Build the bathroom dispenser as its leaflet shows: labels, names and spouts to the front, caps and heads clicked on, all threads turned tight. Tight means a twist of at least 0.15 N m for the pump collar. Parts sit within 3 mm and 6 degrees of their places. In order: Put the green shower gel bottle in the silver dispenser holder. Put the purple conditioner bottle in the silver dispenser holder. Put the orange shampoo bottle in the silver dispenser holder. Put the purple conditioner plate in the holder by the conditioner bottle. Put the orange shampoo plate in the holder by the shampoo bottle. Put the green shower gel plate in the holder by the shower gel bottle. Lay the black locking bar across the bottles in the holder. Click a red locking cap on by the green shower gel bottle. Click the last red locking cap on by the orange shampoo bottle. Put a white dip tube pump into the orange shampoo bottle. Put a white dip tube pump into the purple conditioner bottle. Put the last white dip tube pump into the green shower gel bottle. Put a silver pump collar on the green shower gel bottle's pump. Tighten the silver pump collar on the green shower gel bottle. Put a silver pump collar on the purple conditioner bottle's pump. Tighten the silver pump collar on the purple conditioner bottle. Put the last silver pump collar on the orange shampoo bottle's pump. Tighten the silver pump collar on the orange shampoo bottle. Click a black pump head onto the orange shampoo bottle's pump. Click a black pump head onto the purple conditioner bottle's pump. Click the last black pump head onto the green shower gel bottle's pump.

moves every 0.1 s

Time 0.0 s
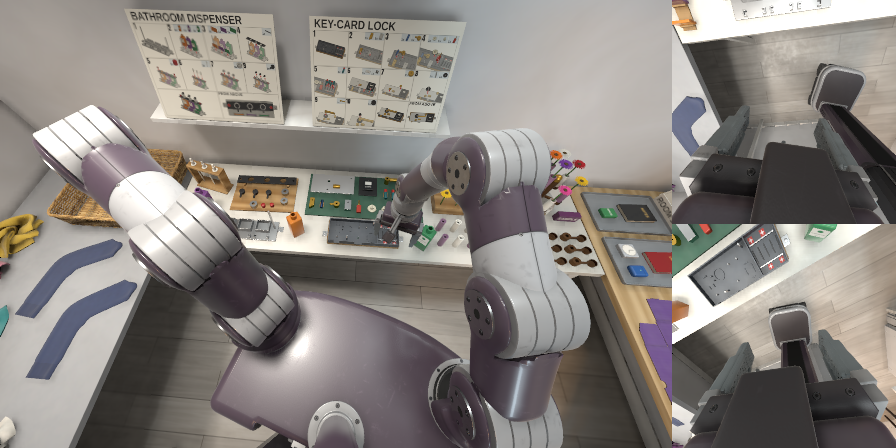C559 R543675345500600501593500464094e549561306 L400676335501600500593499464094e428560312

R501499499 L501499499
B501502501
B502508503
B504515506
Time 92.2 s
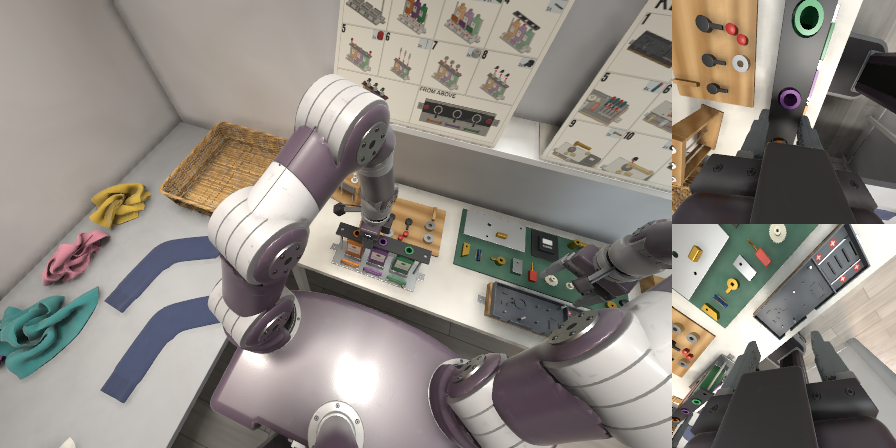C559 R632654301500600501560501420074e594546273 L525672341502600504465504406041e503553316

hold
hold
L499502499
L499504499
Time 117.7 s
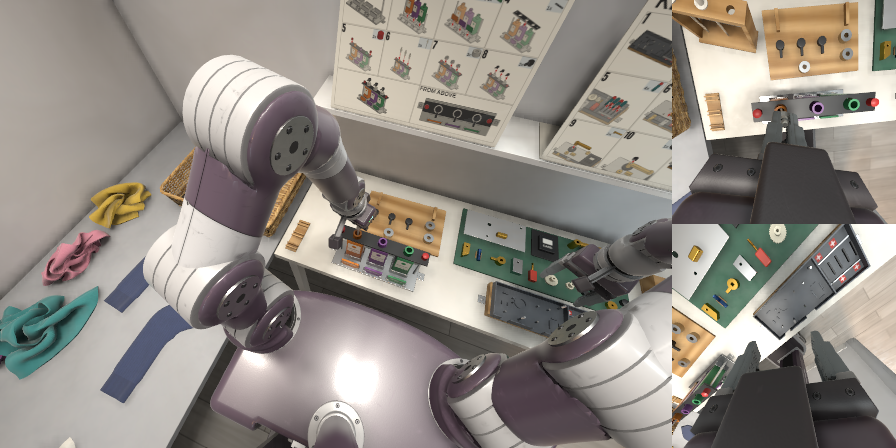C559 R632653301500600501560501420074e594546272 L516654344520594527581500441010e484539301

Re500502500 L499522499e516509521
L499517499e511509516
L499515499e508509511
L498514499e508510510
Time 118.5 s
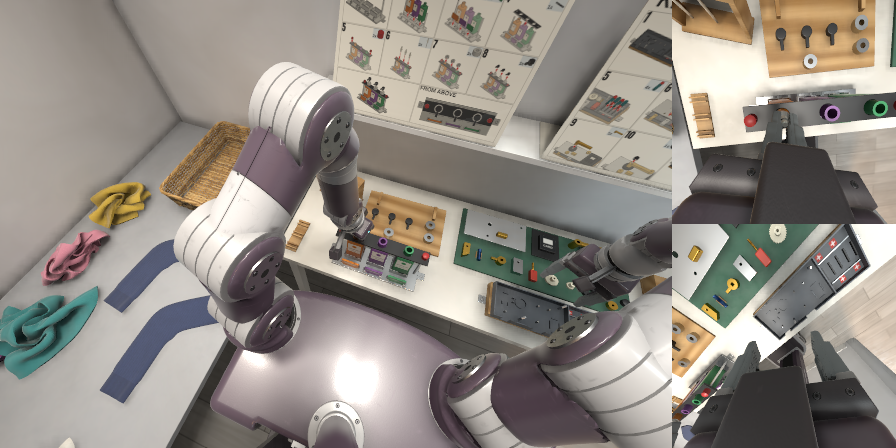C559 R632653301500600501560501420074e593546272 L516667344520594527581500441010e492546311

Le500500501
hold
L499500499500500500515
hold
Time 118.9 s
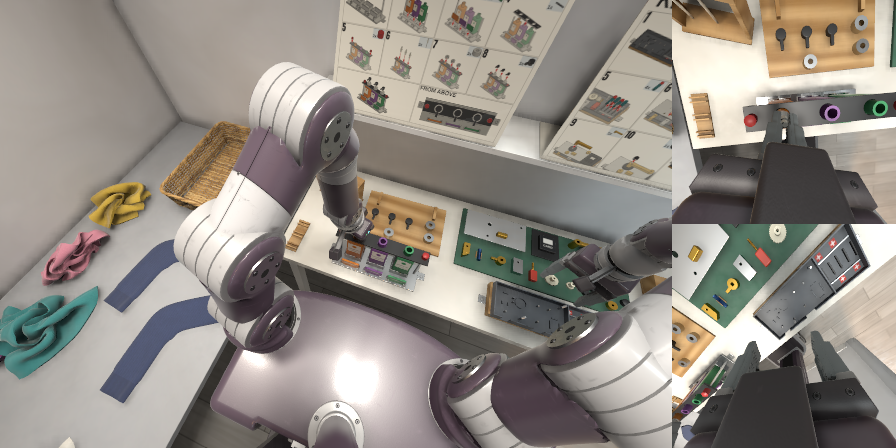C559 R632653301500600501560501420074e593546272 L516667344520594527581500441015e492546311

hold
hold
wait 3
Le499501499
Re499500500 Le496502495
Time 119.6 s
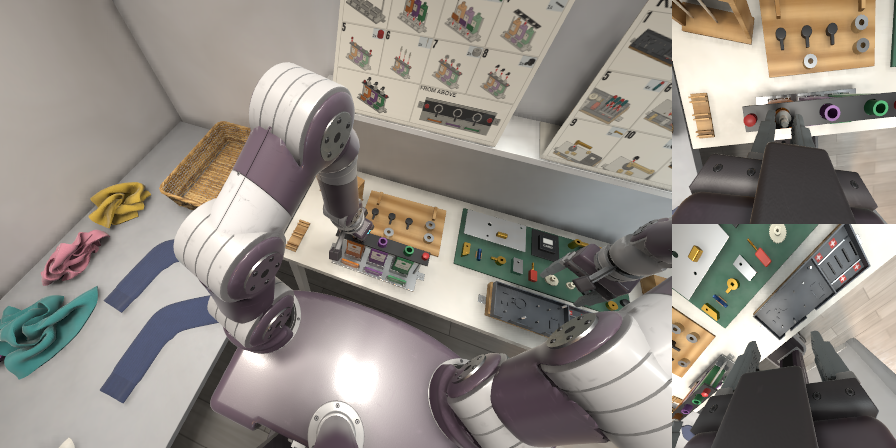C559 R632653301500600501560501420074e593546272 L516667344520594527581500441025e492546311

L499496499
L499488499
L498479502
L497470507500500501500
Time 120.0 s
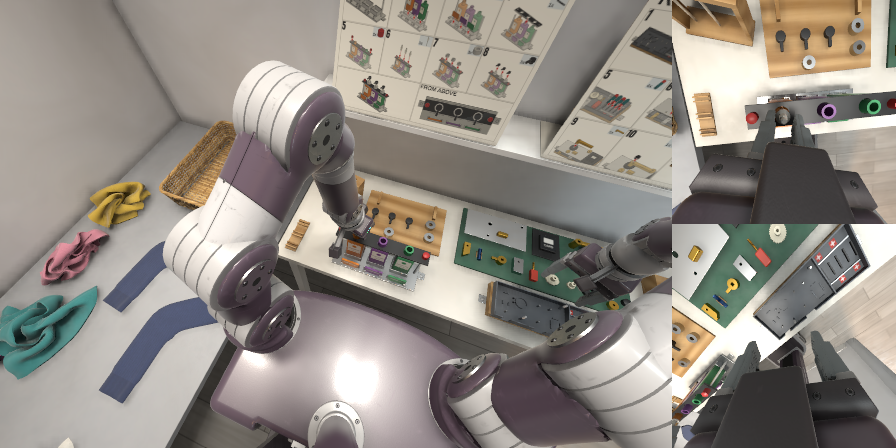C559 R632652301500600501560501420074e593546272 L516662344520594527581500441025e489543307

L496472519500498500500
L493485536500494500500
L490499550500491500500
L488505556500491500500
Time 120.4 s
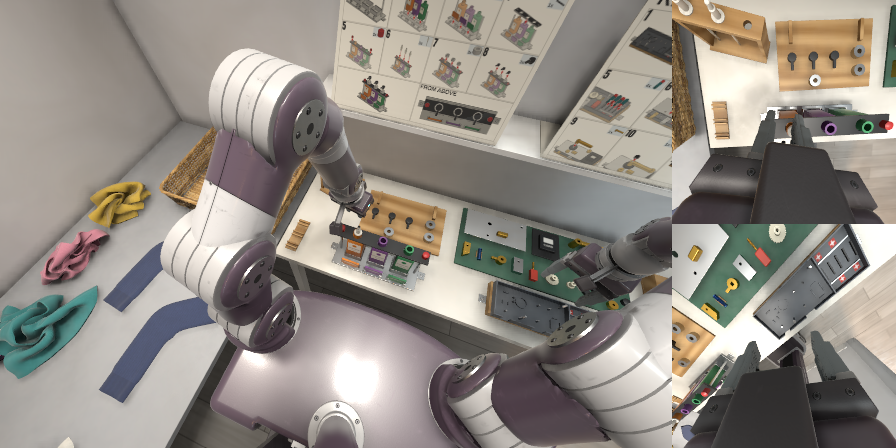C559 R632652301500600501560501420074e593546273 L514655357518594528585500447025e485542309

L488506556500491500500
L488506555501491500500
L488506554501491500500
L488506553501491500500
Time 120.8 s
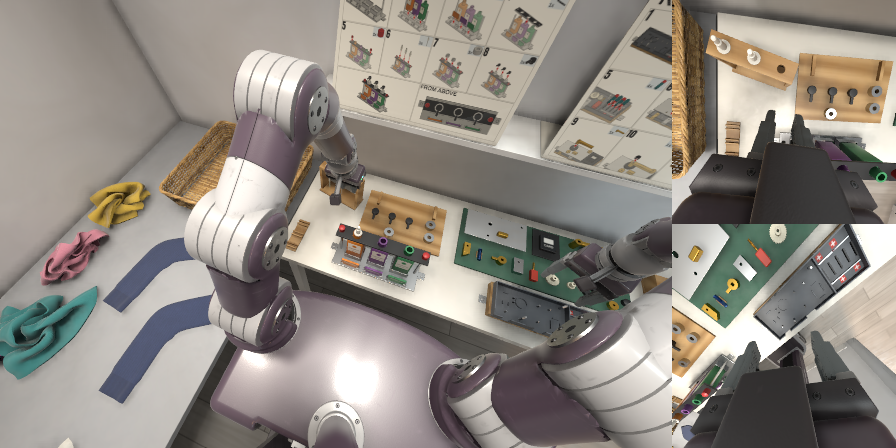C559 R632652301500600501560501420074e593546272 L510658379514594530591500458025e486549322

L488506552501491500500
L489505549502492500500
L491504541502493500500
L494502529502495500500
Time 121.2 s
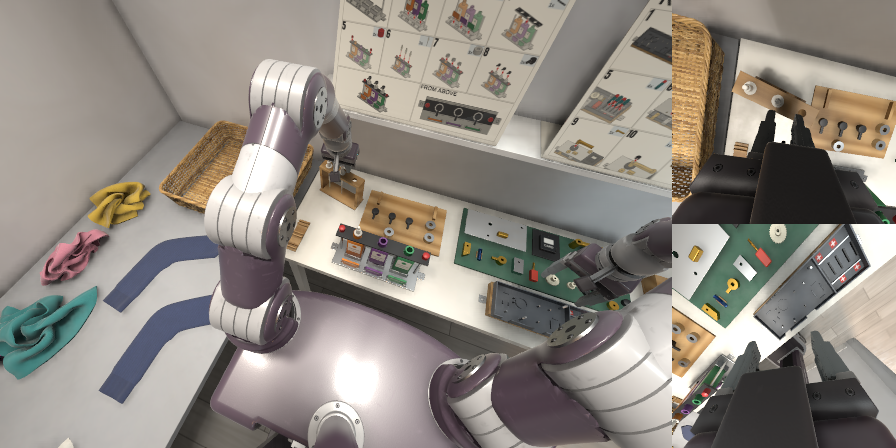C559 R632652301500600501560501420074e593546272 L506660399511594531595500468025e485557334

L496501517501497500500
hold
hold
hold
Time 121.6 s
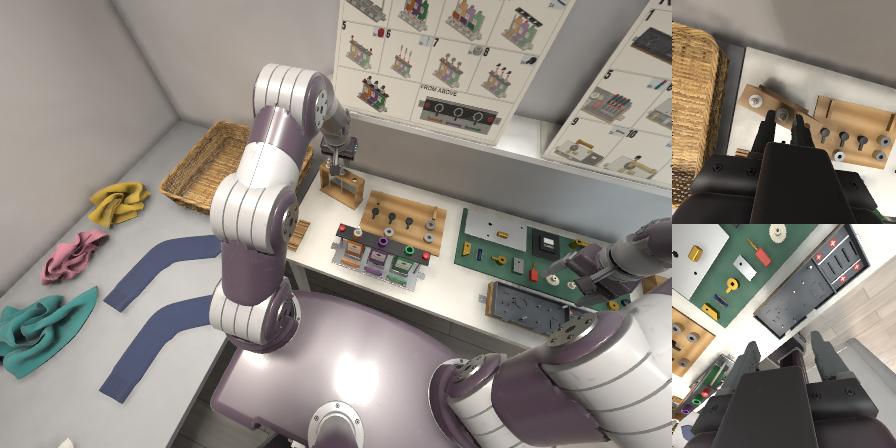C559 R632652301500600501560501420074e593546272 L505660404510594532596500471025e485560336

hold
hold
L499506499
L499514499
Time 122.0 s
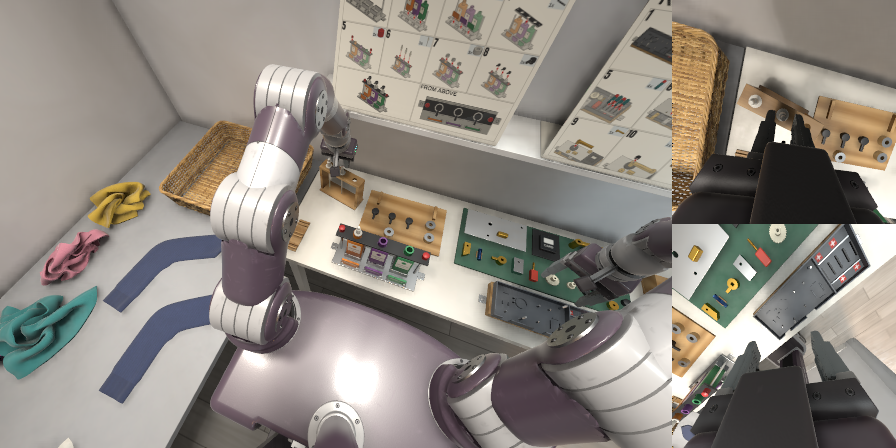C559 R632652301500600501560501420074e593546272 L505662404510594532596500471025e485560336

L499519499500499500500
L500519499
L500516498
L499512498
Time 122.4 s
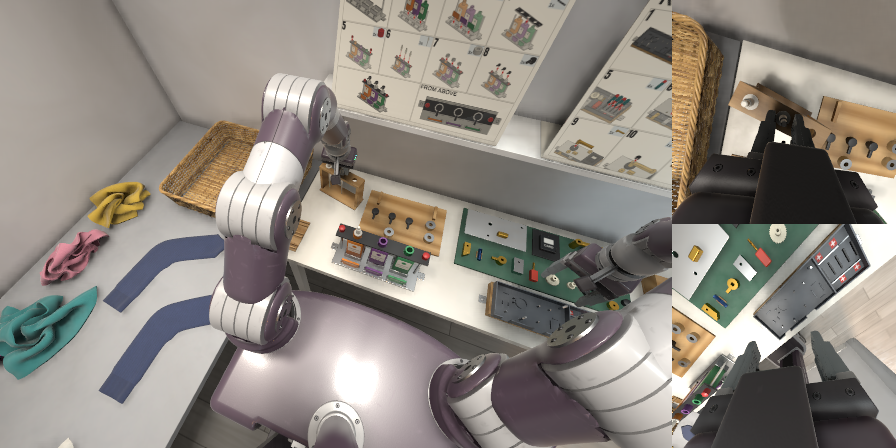C559 R632652301500600501560501420074e593546272 L505670404509594532596500472025e486565339

L499505499
hold
hold
L499499499501500500475
hold
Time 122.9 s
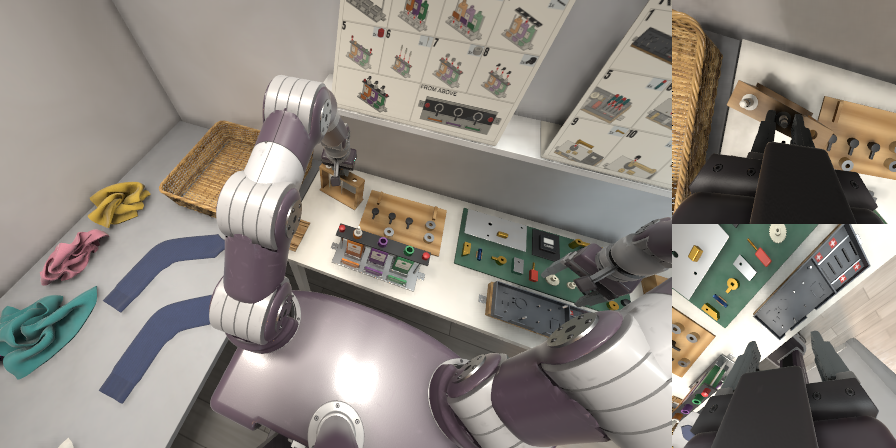C559 R632652301500600501560501420074e593546272 L505671404509594533596500472025e486566340

hold
hold
hold
hold
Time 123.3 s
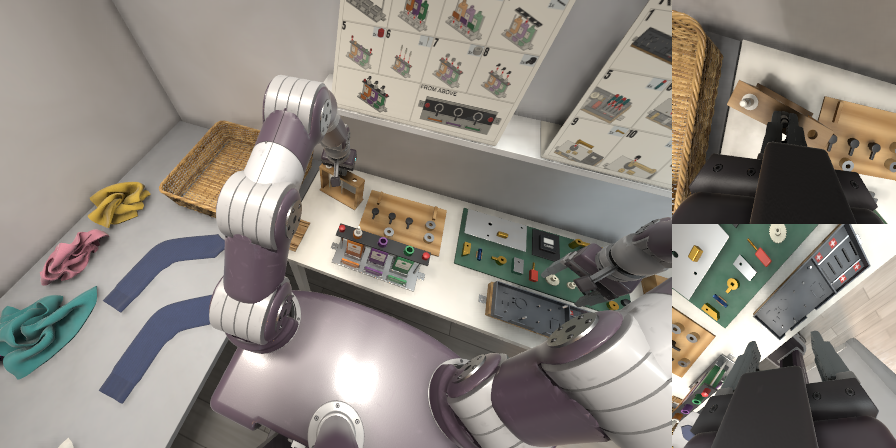C559 R632652301500600501560501420074e593546272 L505671404509594533596501472010e486566340

hold
hold
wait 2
L499492500
L499482499
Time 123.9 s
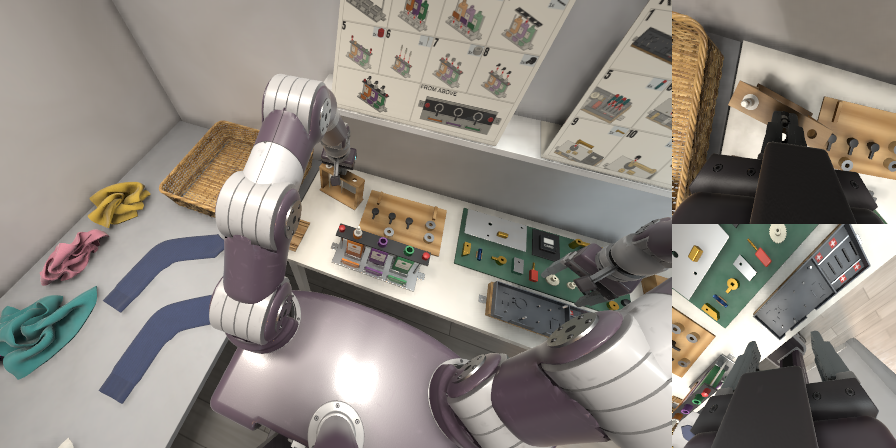C559 R632652301500600501560501420074e593546272 L505669404509594533596501472010e486565339

L499471497504500498500
L498464493509500497500
L495461487515500495500
L494460481519500494500
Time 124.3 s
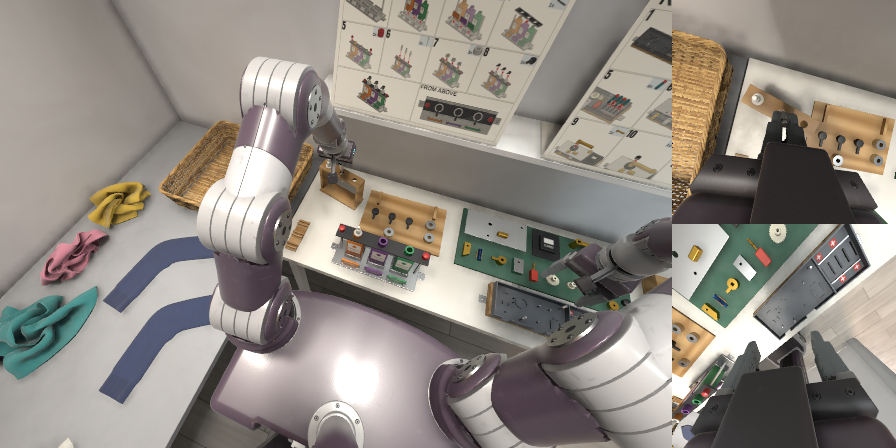C559 R632652301500600501560501420074e593546272 L504654400514587548596500472010e483554330

L494457481513500496500
L496454483505501499500
Re500501501 L503458481499503500500e494472470
L512465474497505501500
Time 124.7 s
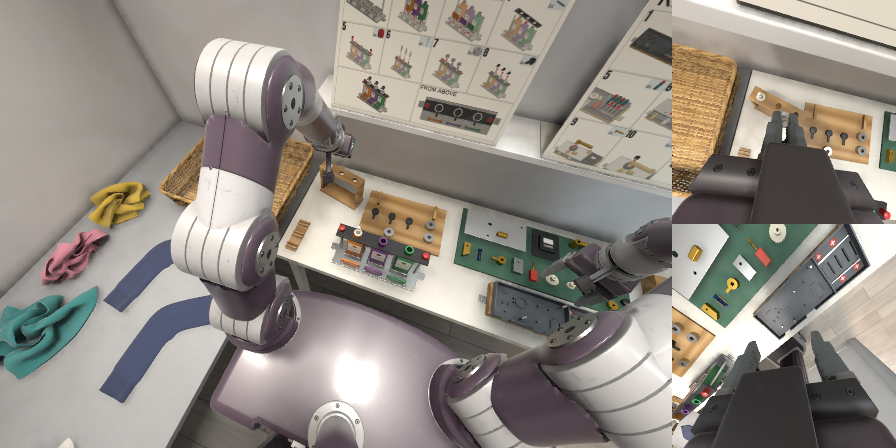C559 R632653301500600501560501420074e593546272 L504637392517582554595500469010e479543315

L520478464495510502500
L524491454493513503500
L527496449492514503500
L528497448492514503500
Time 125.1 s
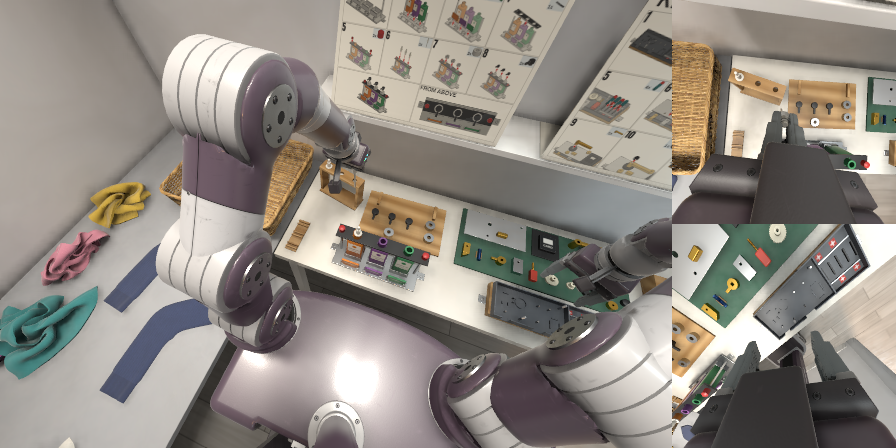C559 R632653301500600501560501420074e593546272 L514633374522587544588501453010e479536304

L528498448493515503500
L527499449493515503500
L527498448493514503500
L527498449493514504500
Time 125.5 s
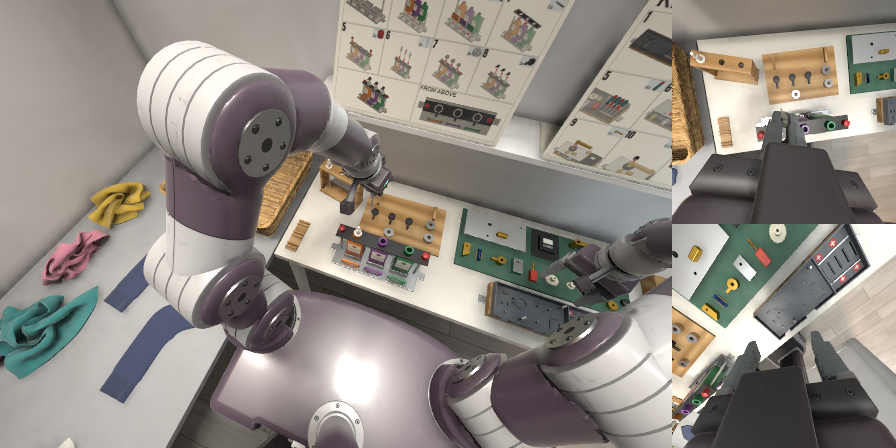C559 R632653301500600501560501420074e593546272 L525633353525591532578501437010e479534295

L524501452494514504500
L521503457494514504500
L515507469496509502500
L508509482
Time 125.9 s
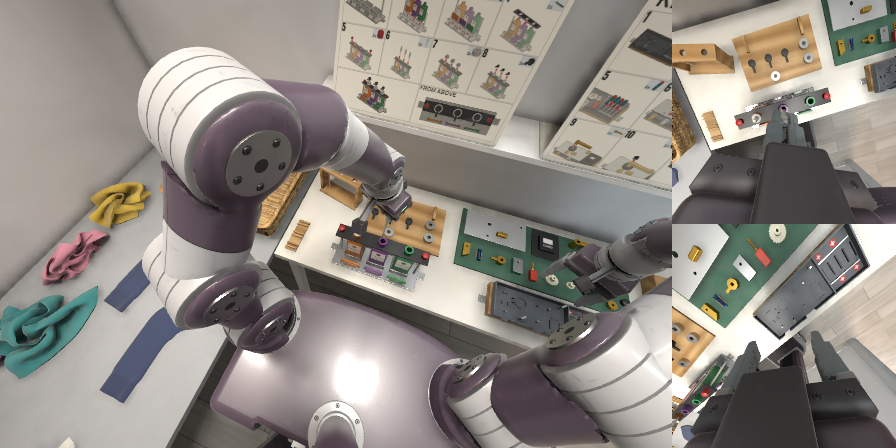C559 R632653301500600501560501420074e593546272 L533635339525594523567500426010e481533291

L503507492
hold
hold
hold
hold
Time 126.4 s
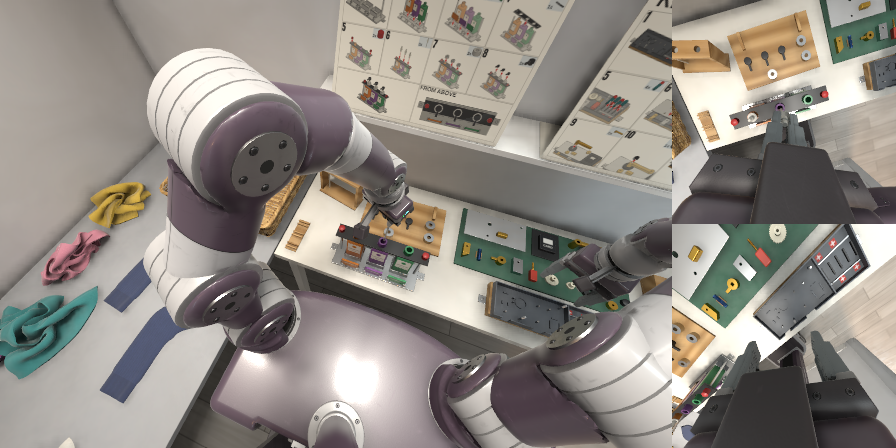C559 R632653301500600501560501420074e593546272 L533636337525594522567500426010e482534291

L499503500
L499506500
L499508500
L498507499
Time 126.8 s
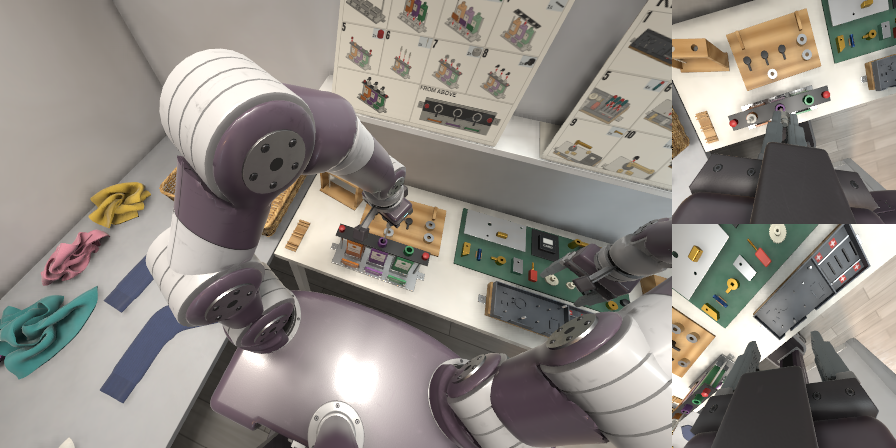C559 R632653301500600501560501420074e593546272 L533639338525594522567500426010e483534293

L498505499
hold
hold
hold
L499507500
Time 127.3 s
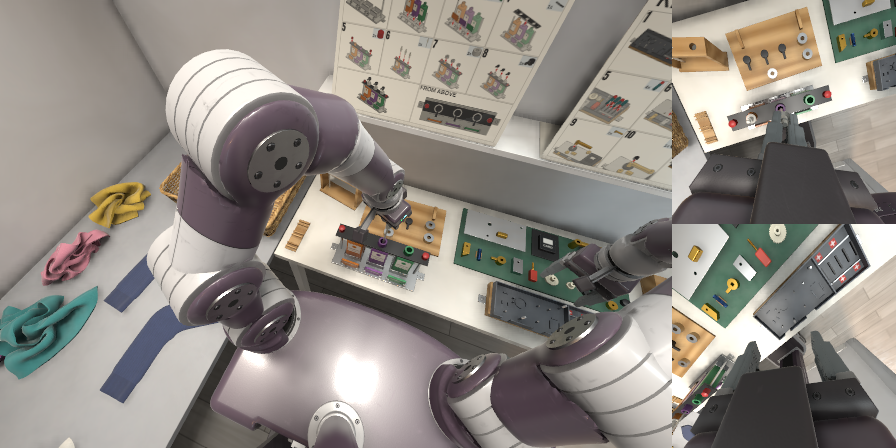C559 R632653301500600501560501420074e593546272 L533640337525594522567500426010e484535293

L499516500
L499526499
L499531499
L499531499
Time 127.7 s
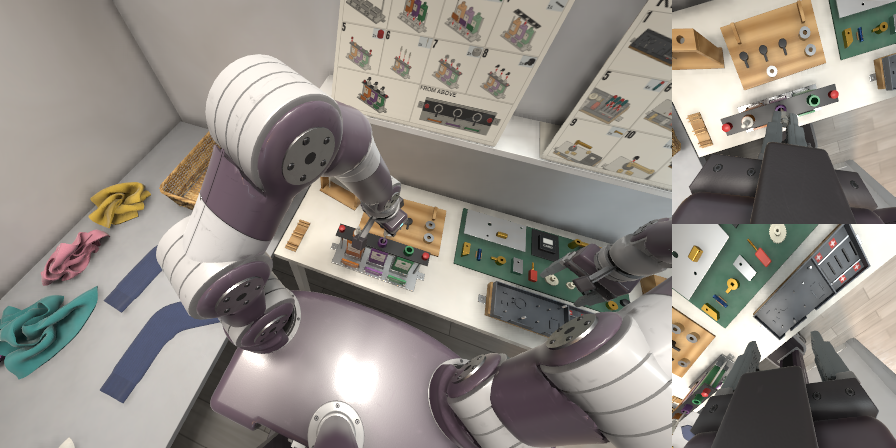C559 R632653301500600501560501420074e593546272 L533650338525594522567500426010e489538298

L498529499
L498522499
L498518499
L499515499
